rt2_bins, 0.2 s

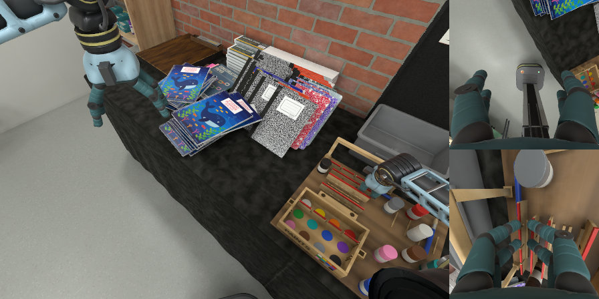R 382 -593 68, 25 -36 -90, -50 75 -44, 9, tips 19 -13 131, 19 12 131, -19 12 131, -19 -12 131. L 504 96 426, 0 0 -100, 0 -100 0, 112, tips 19 66 131, 19 -66 131, -19 -66 131, -19 66 131. Base. Camera 128 -18 718, 62 -13 -78, -21 -98 0

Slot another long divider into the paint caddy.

0 132 123 124 128 128 128 235 128 128 128 128 128 128 128 128 128 128 128 128 128 128 128 128 128 128 0 128 128 128 128 128 128 128 128 128 128 128 128 128 128 128
